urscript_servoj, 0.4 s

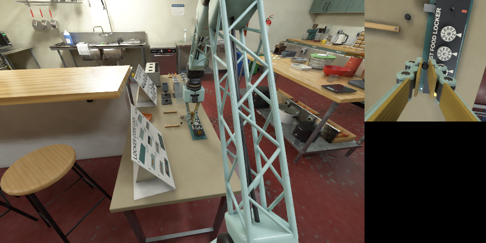R joints 24 37 102 1 41 -3, 728 -311 88, 0 2 -100, -38 -92 -2, 13. Torso joints 34. Base. Head -31 36. Camera 55 165 680, 69 -41 -59, -51 -86 0
servoj([0.4258, 0.6448, 1.7888, 0.0228, 0.7171, -0.0509])
rq_move(237)
set_torso([0.034])
set_base([0.000, 0.000, 0.0000])
set_head([-0.5380, 0.6284])

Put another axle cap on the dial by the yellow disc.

servoj([0.4694, 0.6766, 1.7314, 0.0019, 0.7302, -0.0778])
rq_move(255)
set_base([0.000, 0.000, -0.0002])
